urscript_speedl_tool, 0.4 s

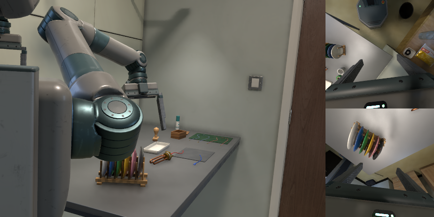R -47 224 1109, 22 91 -34, 91 -7 41, 128. L -527 94 1022, 0 100 0, -95 0 -32, 128. Camera 427, 1 13 99, 100 -6 0

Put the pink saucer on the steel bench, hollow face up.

speedl(in_tool([0.105, -0.014, 0.026, 0.05, -0.18, -1.43]), a=5) # right
rq_move(0) # right
speedl(in_tool([0.000, 0.000, 0.000, 0.00, 0.00, 0.00]), a=5) # left
rq_move(0) # left
